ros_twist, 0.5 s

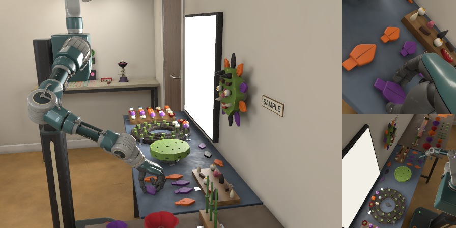R 333 -519 15, -1 0 -100, 97 25 -1, 34, tips 15 21 125, 24 70 126, 6 70 126, -10 40 66, -22 39 59. Base. Camera 217 -1596 626, 17 94 -28, 98 -18 -1

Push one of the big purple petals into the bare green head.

twist: {linear: {x: 0.028, y: 0.025, z: 0.097}, angular: {x: 0.00, y: 0.00, z: 0.02}}
gripper: {position: 0.017}
thumb: {thumb_x: 0.002, thumb_y: 0.022, thumb_z: -0.006}
index: {index_x: -0.001, index_y: -0.012, index_z: -0.001}
middle: {middle_x: 0.000, middle_y: -0.013, middle_z: -0.003}
ring: {ring_x: 0.000, ring_y: 0.000, ring_z: -0.009}
little: {little_x: 0.002, little_y: 0.002, little_z: -0.009}
cmd_vel: {linear: {x: 0.000, y: 0.000}, angular: {z: 0.000}}
